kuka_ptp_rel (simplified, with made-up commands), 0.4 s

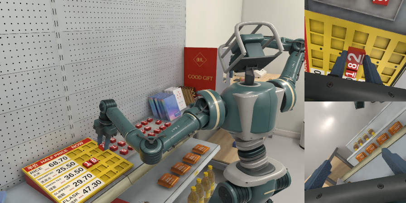R joints -17 136 49 105 139 -97 46, 347 -230 1262, 0 0 -100, 0 100 0, 110. L joints 129 116 -106 101 -110 100 -76, 260 646 1029, 18 17 -97, -83 -50 -24, 35. Torso joints 425. Base. Camera -777 798 1561, 89 -35 -30, -38 -92 -4

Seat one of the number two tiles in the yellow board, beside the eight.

R: PTP_REL {A1 -0.01, A2 -0.03, A3 -0.02, A4 0.14, A5 -0.03, A6 0.11, A7 0.06}
L: PTP_REL {A1 0.15, A2 1.28, A3 1.02, A4 -2.35, A5 -1.00, A6 -0.27, A7 -3.92}
L: GRIP(24.7)
